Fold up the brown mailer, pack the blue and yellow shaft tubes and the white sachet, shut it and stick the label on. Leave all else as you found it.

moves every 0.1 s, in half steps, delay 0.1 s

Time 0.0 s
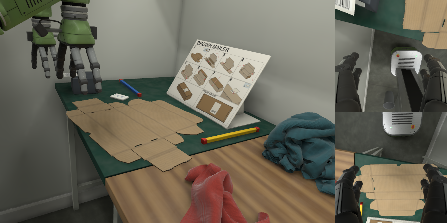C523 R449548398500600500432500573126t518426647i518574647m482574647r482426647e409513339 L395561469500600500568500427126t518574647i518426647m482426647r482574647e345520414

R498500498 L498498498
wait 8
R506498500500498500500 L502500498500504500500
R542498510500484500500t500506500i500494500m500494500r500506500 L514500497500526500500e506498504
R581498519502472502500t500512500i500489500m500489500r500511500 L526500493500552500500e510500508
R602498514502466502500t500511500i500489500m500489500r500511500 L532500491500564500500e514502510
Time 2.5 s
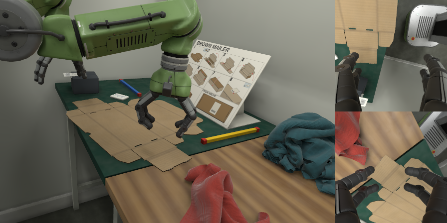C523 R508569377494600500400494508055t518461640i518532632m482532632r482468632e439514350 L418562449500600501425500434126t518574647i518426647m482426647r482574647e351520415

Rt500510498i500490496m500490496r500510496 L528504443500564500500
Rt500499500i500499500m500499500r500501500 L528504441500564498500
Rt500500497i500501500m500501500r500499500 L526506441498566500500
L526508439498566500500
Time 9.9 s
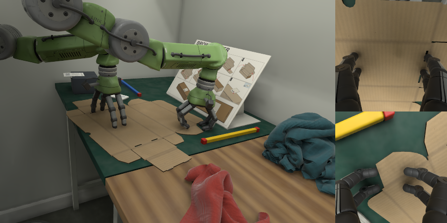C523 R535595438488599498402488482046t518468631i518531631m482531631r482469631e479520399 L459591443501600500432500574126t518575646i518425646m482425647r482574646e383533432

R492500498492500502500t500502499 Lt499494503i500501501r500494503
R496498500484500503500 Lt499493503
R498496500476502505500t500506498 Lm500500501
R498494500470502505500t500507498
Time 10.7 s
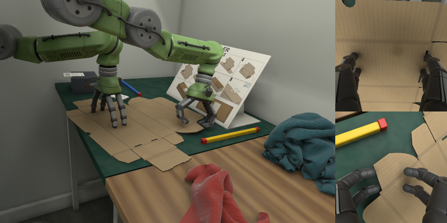C523 R534591437486593467403481488049t518465632i518531631m482531631r482469631e485513410 L459591443500600500433500574126t518574646i518425647m482425646r482574647e383533432

R494496498474504501500t501510497e519486539 Lr500493502e494506500
R492498496482496501500 Lm500501501
R490500492490480502500e482516501 Lt498492502i500502501
R490502488496470500500t500509498e467528485 Lm500502501
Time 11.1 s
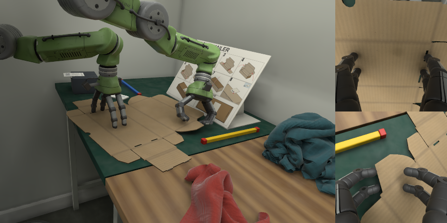C523 R534590437487587452403479488047t519468630i518531631m482531631r482469631e489508418 L459591443500600500433500574126t518575646i518425646m482425646r482574646e383533432

R491504486500466500500t500509498 Lm500502501e496510500
R493506486500464502500 Lt499492503i500503502
R493506486498462502500 Li500504502m500503501
R495504486498464500500
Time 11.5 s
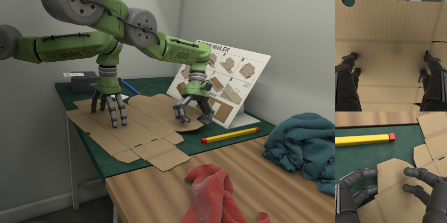C523 R534590435500587450409479463045t519469630i518531631m482531631r482469631e482513415 L459591443500600500433500574126t518575646i518425646m482425646r482574646e383534432

R495504486498464500500t499508498
R497504486498464500500t499507498 Lm500503502
R497504486500462502500 Lt499491504i500504502r500492503
R497506486500460502500t499505498
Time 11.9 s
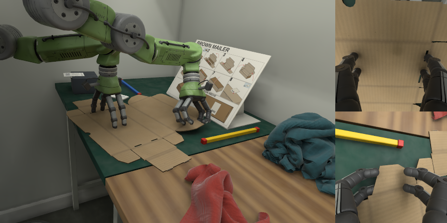C523 R535590432514587452422479441043t518472630i518531631m482531631r482468631e475517410 L459591443500600500433500574126t518575646i518425646m482425646r482575646e383534432

R498504488498460500500t500504498 Li500504502m500503501
R498502492500466504500t500503499r500504499 Lm500503501
R498498498506474512500r500507498
R496496500511482520500t500501500r500509497 Lt498490503
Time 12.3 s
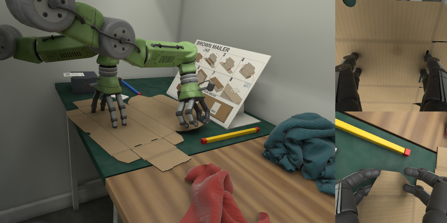C523 R536590430523588458438479424041t518474629i518531631m482531631r482462632e469520404 L459591442501600500433500574126t519575647i518426647m482426647r482574646e383534432

R494492498515484525500t500498501r500511497
R490488496519486527500t500495501r500512496 Li500504501
R486486495521492527500t500495501r500512496 Lt499489503
R482482493523500525500r500513496
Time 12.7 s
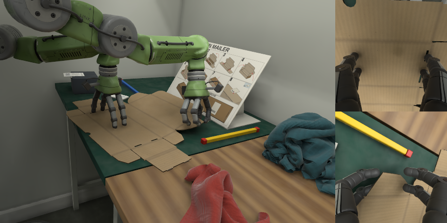C523 R536587429510595471447480418043t518471630i518531631m482531631r482463632e471518400 L459591443500600500433500574126t518575646i518426647m482426647r482574646e383534432

R478478491523504523500r500514496
R474472489523508517500r500513496
R468468487524514509500r500513496 Lt499488504r500492503
R467466483520516503500
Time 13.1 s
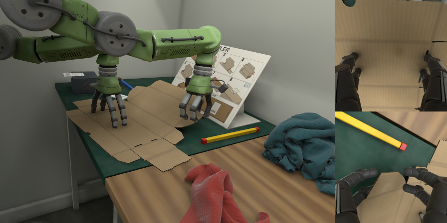C523 R533581428496599489443488419045t518469630i518531631m482531631r482469630e471516395 L459591443501600500433500574126t518575646i518425646m482426647r482574646e382534432

R467462481514518501500 Li500505502
R469462479510518500500 Lm500504501r500492503
R471462477506516498500r500505499
R477470481502512498500r500503499 Li500506503
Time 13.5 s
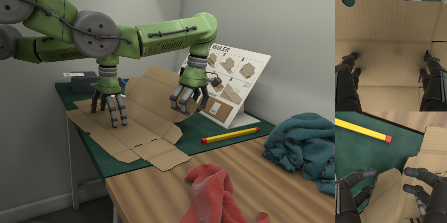C523 R526573424495600500432497427045t518469630i518531631m482531631r482474628e463517387 L459591443501600501433500574126t518574646i518425646m482425646r482574647e383534432

R488484490500506500500r500501500e486490492
Re500490500 Lt499488504
Rr500499500 Lm500505502
R502500502r500499500 Li500507503r500493503
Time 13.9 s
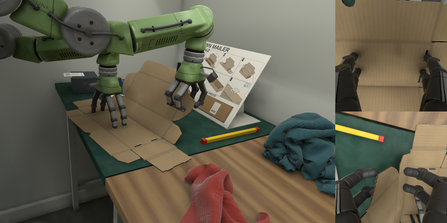C523 R523570422496600501429498430045t518469630i518531631m482531631r482473630e459516385 L459591443500600501433500574126t518574646i518425646m482425646r482573647e383533432

Rr500499500
Rr500499499
R502500504r500500499 L494530502
R502500510 L492530506 B499499498
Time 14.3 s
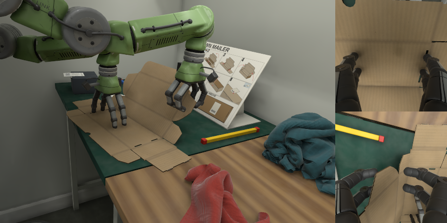C523 R523570422496600500429498430045t518469630i518531631m482531631r482470631e459515385 L459591443501600500433500574126t518573647i518425647m482426646r482574647e383533432

R499502516r500501499 L492530510 B497498497
R499502520500498500500 L491530516500498502500m500505502 B496497495
R499500526500496500500 L489530520500496502500t499490503i500508502 B494497493
R497500534500496500500 L489530526 B493496492
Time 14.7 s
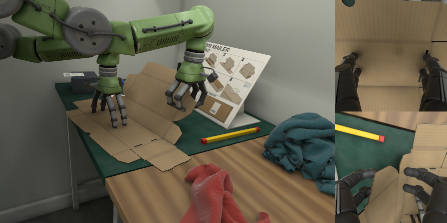C523 R524570422496600500429497430045t518469630i518531631m482531631r482468631e460515384 L459591443500600500433500574126t518573647i518425647m482426646r482574647e383533431

R497500540500496500500 L487530530500496500500m500505503e490516506 B492496491
R496500546502496500500 L485530533498494500500i500508503r500493502 B491495489
R496500550502494500500 L485530539498494502500t499491503r500494502 B489494487
R494498556500494500500 L484530543498494502500 B488493486
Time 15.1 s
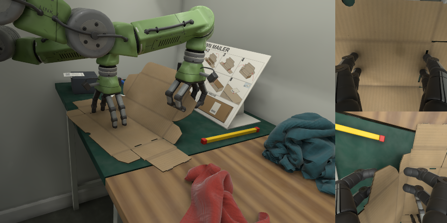C523 R524570422496600500429497430045t518469630i518531631m482531631r482468631e462516382 L459591443501600501433500574126t518573647i518425646m482425647r482573647e383534429

R494500558500494500500r500503499 L482530545498494502500i500509503m500506502 B488493486
R494500562502494500500 L482530547498494502500i500509504 B487493485
R494500566502494500500 L482530551498494502500t499492503 B486492484
R494500568502494500500 L482530553500492502500m500506502 B486492483
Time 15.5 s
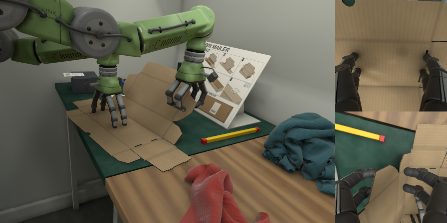C523 R524570422496600500429497430045t518469630i518531631m482531631r482469631e464515378 L459591443500600500433500574126t519573647i518426646m482425647r482574647e384534425

R491500570502492500500 L480530553500492500500m500506502 B486492483
R493500570500492500500 L482530553500492500500 B485492483
R493500570500492500500 L482530555500492502500t498493502m500506502 B485492483
R491500570502494498500 L482530555498492502500i500509503r500495502 B485492483
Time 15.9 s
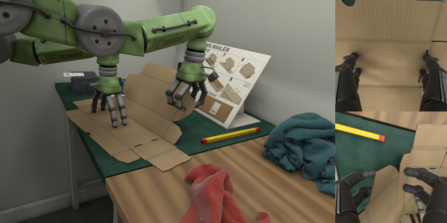C523 R524570422495600500429496430045t518469630i518531631m482531631r482469631e467514375 L459591443501600500433500574126t519573647i518426647m482426647r482574647e385534421

R491502570502494498500 L480530553500494500500 B486492483
R494502568502494500500e513484536 L482530553500494500500 B486492483
R494500564502494500500 L482530551500494502500t498494502 B487492484
R494500562500494500500 L484530549500494502500 B487493485
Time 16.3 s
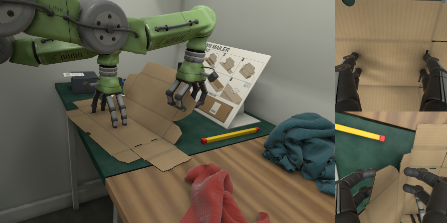C523 R524570422496600500428497430045t518469630i518531631m482531631r482469631e469512372 L459591443500600500433500574126t518573647i518426647m482426647r482574647e387534417

R496502558500494500500 L484530545500494500500 B488493486
R496502554502494500500 L486530544500494500500 B489494487
R496500550502494498500 L487530540t498495502 B490494488
R498502544 L489530536500496502500i500510503 B491495490
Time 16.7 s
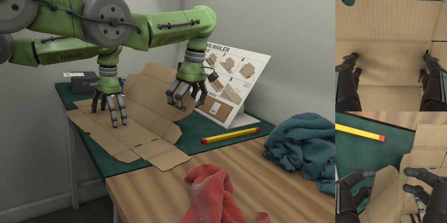C523 R524570422495600500429497430045t518469630i518531631m482531631r482469631e471508370 L459591443501600500433500574126t518573647i518426647m482426646r482574647e388533414

R499502538500496500500 L489530530500496502500 B492496491
R499502532 L491530526m500507502 B494497493
R499500526 L491530522500498500500t499496501 B495497494
R499500520502498500500 L491530516 B497498496
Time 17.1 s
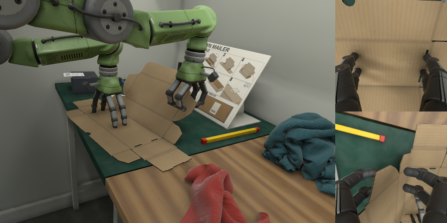C523 R524570422496600500428497430045t518469630i518531631m482531631r482469631e472506369 L459591443500600500433500574126t518573647i518426646m482426646r482574647e389533412

R500502512r500503498 L494530512500498502500r500495502 B498499497
Lm500506503
hold
Rr500503499
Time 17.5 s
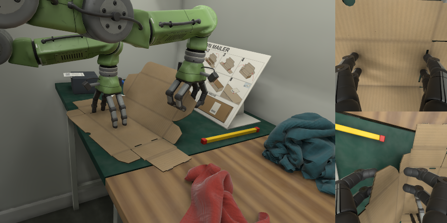C523 R524570422496600501429497430045t518469630i518531631m482531631r482469630e472506368 L459591443501600500433500574126t518573647i518426646m482426646r482574647e389533411

Li500510504
hold
R502502504 Lt498496502
Lr500495501
hold
Lt498497501
Rr500502499
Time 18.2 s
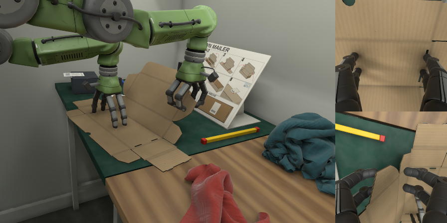C523 R524570422496600501428497430045t518469630i518531631m482531631r482470630e472506368 L459591443501600500433500574126t518573647i518426647m482426647r482573646e389533411

Rr500502500 L502502504500500500500
L500512502
Rr500501500 L496530500500500500500t499498501r500496502
L490536496t500498501i500506502m500503501r500498502
Li500505501m500503500
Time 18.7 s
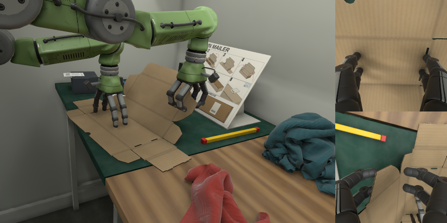C523 R524571423495600500428497430045t518469630i518531631m482531631r482469631e472506368 L460591443501600500433501574126t518573647i518430648m482429648r482572647e389533411

Li500503501m500502500r500498501
Lm500500499r500498501
Li500502501r500499501
R488490490498500504500r500503498 L488534496502498502500t501498501i500501501m500499500
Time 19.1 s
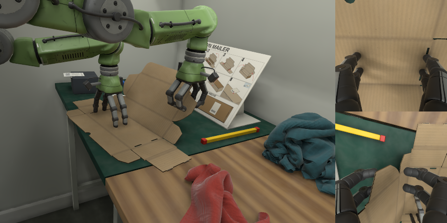C523 R524570422496600501428497430045t518469630i518531631m482531631r482469631e472506368 L460591443501600500433501574126t518573647i518430648m482429647r482572647e390533411

R471474473496500510500 L486532494504498498500i500500501m500499500r500499500
R461468463494498514500 L482530491508498492500m500499500
R459468463492498514500 L480530487512498488500i500499500m500498499r500501499
R459474463494498512500 L477530485514498487500
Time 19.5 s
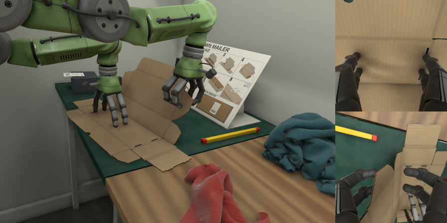C523 R519566418490599498429492430045t518469630i518531631m482531631r482468630e470505365 L460591443504600503433501574126t517572647i518429648m482428647r482571648e387534410

R457480462498498510500 L475530483517500485500i500498499r500502499
R457484462498500508500r500504499 L473530481519500483500t503499500m500499500r500502499
R459488463 L471528479519500481500
R459494465496500504500 L471526479521500479500
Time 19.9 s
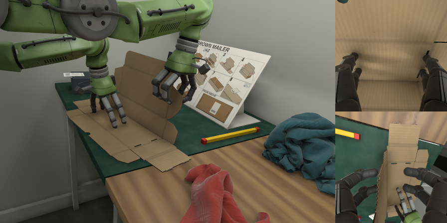C523 R511562410484599496430485430045t518469630i518531631m482531631r482468630e465504359 L458590442517598514433501574126t516573647i518425646m482426646r482573647e376537404

R461498467496498504500r500504499 L473526481523498477500
R461502467496498504500 L475526485525498475500i500505502
R461506467 L475526485527498475500i500506503
R463512467498500504500 L475526485529498473500t505497502i500507503
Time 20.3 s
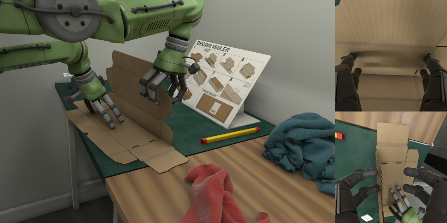C523 R503561402482598494431483430045t518469630i518531631m482531631r482469630e458505353 L456590440535589530433501574126t515574646i518422645m482426647r482574646e361540399

R463514467496500504500 L475526485529498473500t506497502
R465518469496498504500r500503500 L477526485525498479500i500508503
R467522471496498504500 L480528489516498489500t507497501i500509504
R467526471r500502501 L482528491508500496500t507497501i500510504
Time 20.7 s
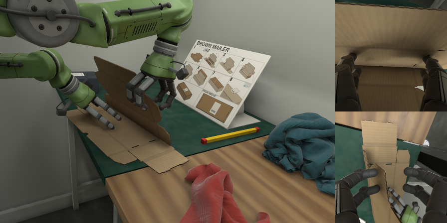C523 R495563396480598492431480430045t518469630i518531631m482531631r482470630e452507347 L455589439553572546433502574126t515574647i518423645m482426647r482574646e346540396

R469528471496500504500 L484528493504500502500t508497501i500510504
R471532471e479524479 L484528493i500510504e494498502
R473534475498500504500r500500501 Lt509496501i500511504e496500502
R481526481498500502500r500499501
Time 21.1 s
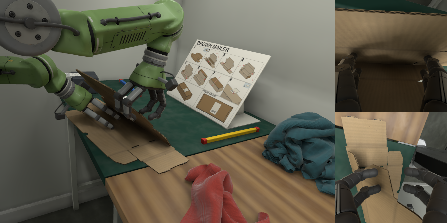C523 R488569390478597490432477431045t518469630i518531631m482531631r482471630e447511343 L455588438557567548434502575126t516575647i518424646m482426647r482574646e344539396

Lt509496500
R510488508r500498501 Lt509495501i500511504
R529466527502500498500 Li500512504
R545454542504500496500r500498501 L484530497492494514500
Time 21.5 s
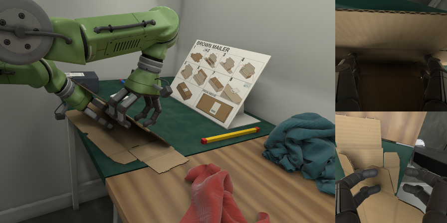C523 R487571388477597490432476431045t518469630i518531631m482531631r482471630e446512342 L455588438557566549434501575126t518576646i518424646m482426647r482574646e344539396

R548458546504500496500 L486530499485494521500
R552468548502500496500 L490532504473494535500i500513503
R554476550504500494500r500499500 L494534508460496547500t507494502i500513504
R558484554504500494500 L498536510454496552500i500514504
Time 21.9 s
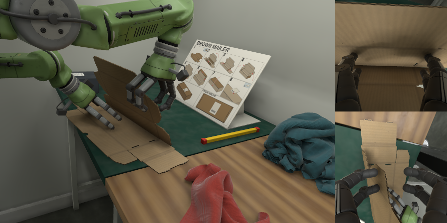C523 R497563398479597492431480430045t518469630i518531631m482531631r482469631e455507350 L456589439548577542434501575126t519575646i518424646m482426647r482574646e350540396

R560494554504500494500e548486544 L502536512456496550500t506494502
R558504556504500494500r500501500e546486544 L503536514462496543500i500515505e603490540
R556512556504502492500 L503536514469494535500
R551496542504502492500 L500532512479494521500t504494502i500516506
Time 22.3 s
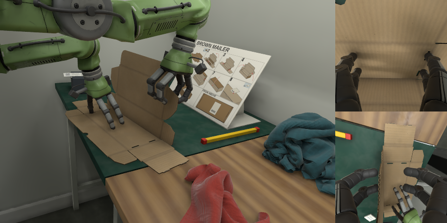C523 R508561407482598494431483430045t518469630i518531631m482531631r482468631e465504360 L457590440522596519434500576126t522575646i518424645m482426647r482574646e374537403

R543466524508500492500r500501499 Lt503494502i500517506
R526448499512502488500 Lt500494502i500517506
R505440480517504483500 Lt499494502i500518506
R475450463517506479500e440536440 Lt498494502e488506496
